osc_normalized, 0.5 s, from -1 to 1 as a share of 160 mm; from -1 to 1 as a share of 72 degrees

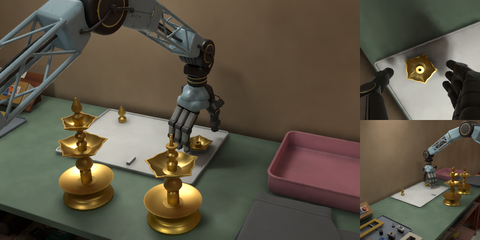R 890 222 56, 0 0 -100, -100 -5 0, 132, tips 0 -79 176, 30 73 178, 0 76 179, -30 74 178. Base. Camera 47 -746 780, 55 69 -46, 78 -63 -2

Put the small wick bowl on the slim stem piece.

[-0.028, -0.008, -0.086, 0.002, 0.004, 0.029, -0.56, 0.000, 0.033, 0.004, 0.000, -0.057, 0.003, 0.000, -0.038, 0.002, 0.000, -0.042, 0.002, 0.000, 0.000, 0.000]
